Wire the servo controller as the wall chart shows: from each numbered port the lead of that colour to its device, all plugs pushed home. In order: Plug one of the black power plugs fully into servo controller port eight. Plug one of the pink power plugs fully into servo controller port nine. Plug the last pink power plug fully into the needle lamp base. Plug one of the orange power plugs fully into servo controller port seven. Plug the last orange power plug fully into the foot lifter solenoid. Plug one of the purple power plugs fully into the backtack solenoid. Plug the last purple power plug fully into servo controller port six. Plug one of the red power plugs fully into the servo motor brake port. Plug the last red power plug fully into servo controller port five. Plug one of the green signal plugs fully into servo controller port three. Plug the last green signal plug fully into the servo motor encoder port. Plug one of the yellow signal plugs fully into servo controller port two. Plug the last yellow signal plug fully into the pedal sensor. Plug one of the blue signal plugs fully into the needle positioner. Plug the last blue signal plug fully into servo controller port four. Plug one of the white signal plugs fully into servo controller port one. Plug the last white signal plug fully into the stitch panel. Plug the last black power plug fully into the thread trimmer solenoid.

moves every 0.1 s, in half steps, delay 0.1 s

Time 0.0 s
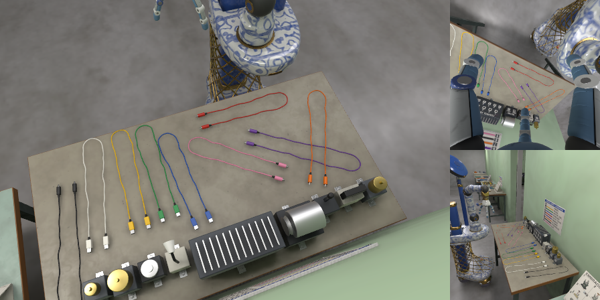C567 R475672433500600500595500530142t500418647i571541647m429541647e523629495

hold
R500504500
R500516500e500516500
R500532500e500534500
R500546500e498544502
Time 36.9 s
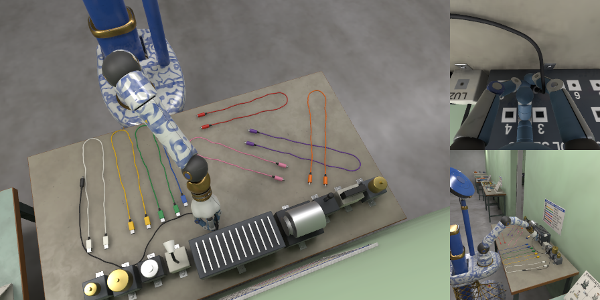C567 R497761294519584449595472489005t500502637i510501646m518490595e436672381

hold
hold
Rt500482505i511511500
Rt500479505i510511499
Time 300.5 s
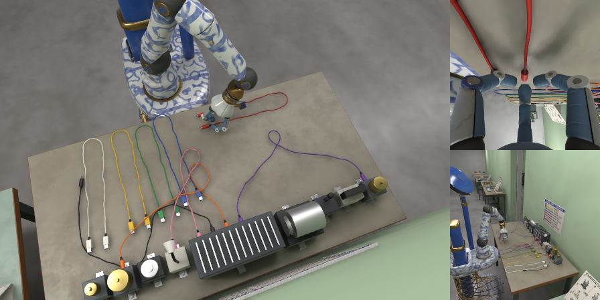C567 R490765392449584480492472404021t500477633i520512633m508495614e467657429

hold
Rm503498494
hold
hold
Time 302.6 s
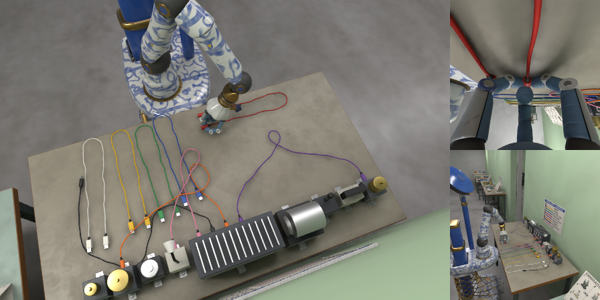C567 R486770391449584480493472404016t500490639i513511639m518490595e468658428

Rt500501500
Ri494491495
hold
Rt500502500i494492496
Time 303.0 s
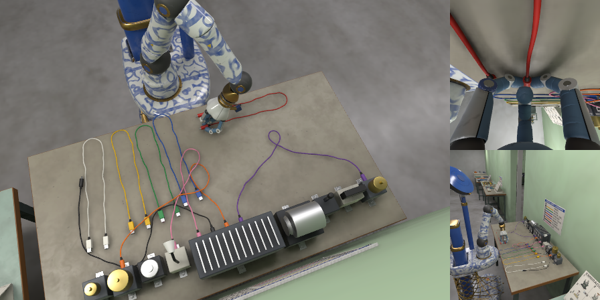C567 R486770391449584480493472404015t500490640i513511638m518490595e468658428

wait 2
Rt500515500i487489497
Rt500516499i486489496
Rt500514498i486487494
Rt500510496i487482490
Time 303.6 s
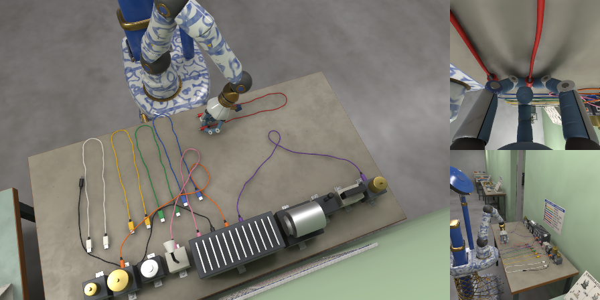C567 R487769392449584480493472404014t500496643i511516642m518490595e468657428

Rt500508496i487480489
hold
Rt500509496
hold
hold
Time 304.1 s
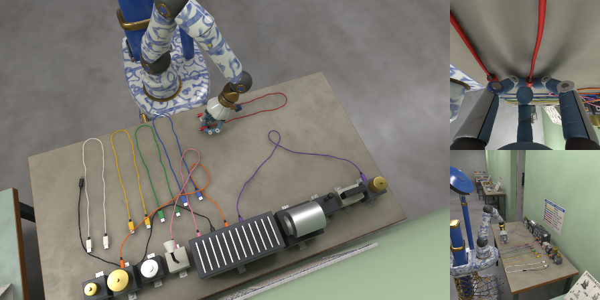C567 R487769391449584479493472404013t500496643i511516642m518490595e468657428

R500498498
R506486500
R519474507
R533462510500498500500t500512493i488483490
R534450497500490502500
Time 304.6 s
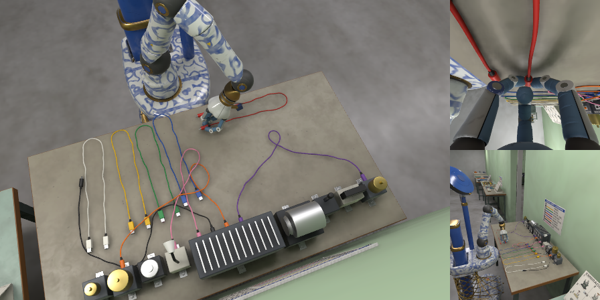C567 R488767392449584479493472404014t500493646i510513642m518490595e466657429

R527444480500482502500
R530450466500474500500
R535460457500468500500
R539470453500466502500
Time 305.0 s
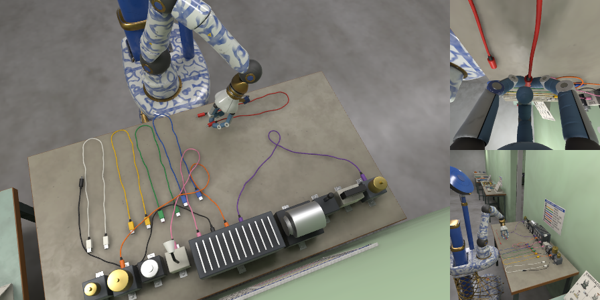C567 R495756388452584474505472404014t500493646i510513642m518490595e464656431

R539476453498464502500
R539480453498464500500
R539484453500464500500
R538486451500464500500
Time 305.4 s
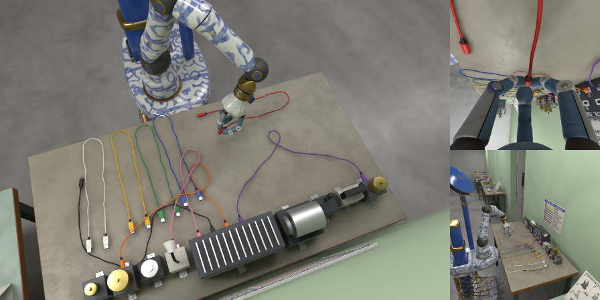C567 R504750378460583462529473408014t500493646i510513642m518490595e464656430

R538488451498464500500
R539488453498464500500
R539490453498464500500
R540490451498462500500
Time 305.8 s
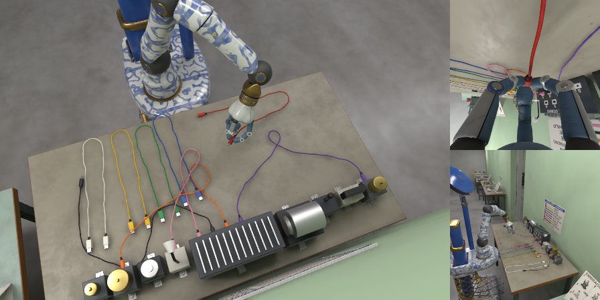C567 R513748368470583453552473419014t500493646i510513642m518490595e466657428

R538492451500464500500
R540492451500464500500
R540494451498464500500
R540494451498462498500
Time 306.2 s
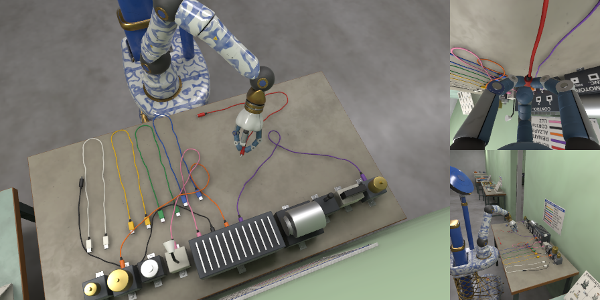C567 R521746358481583448570474433014t500493646i510513642m518490595e467658425

R540494449500464498500
R540496449500464500500
R542496447498464500500
R540496447498464498500
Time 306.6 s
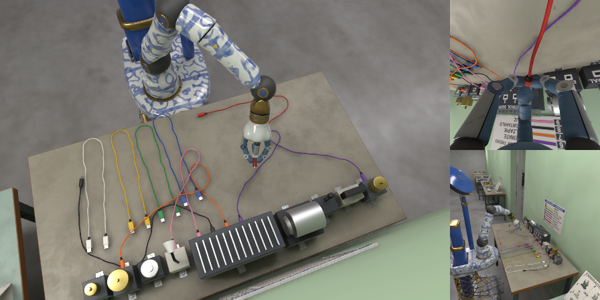C567 R531745346498583445586474457014t500493646i510513642m518490595e469660420

R542498443500464498500
R546500438500464498500
R543502437498466498500
R530502452498476498500
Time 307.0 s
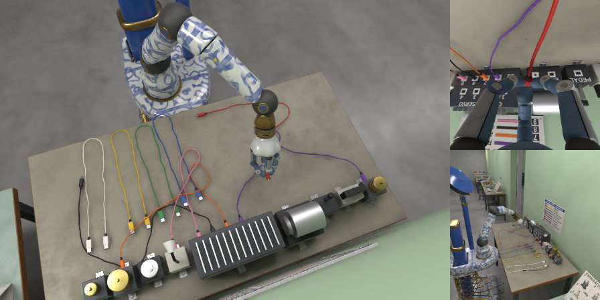C567 R541744333512583446595474481014t500493646i510513642m518490595e471663412

R518502469500488498500
R509502485
R502502496500498500500
hold
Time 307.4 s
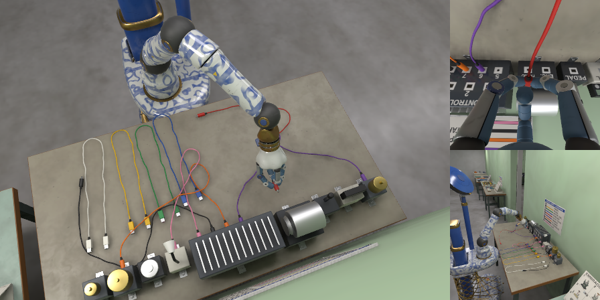C567 R546745326519583448596473492014t500493646i510513642m518490595e472667406

hold
hold
R503520492498502498500
R509542483498504496500
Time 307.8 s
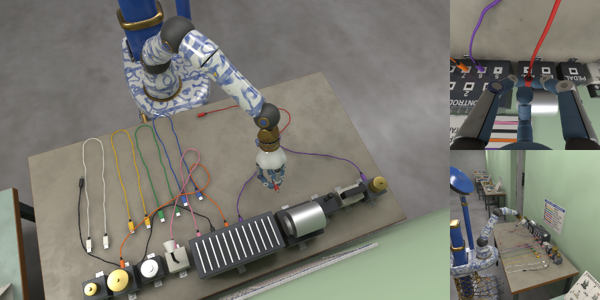C567 R546745326519583448596473492014t500493646i510513642m518490595e472667406

R512558479498506496500
R510560477
R510552475500502498500
R510538475500502498500
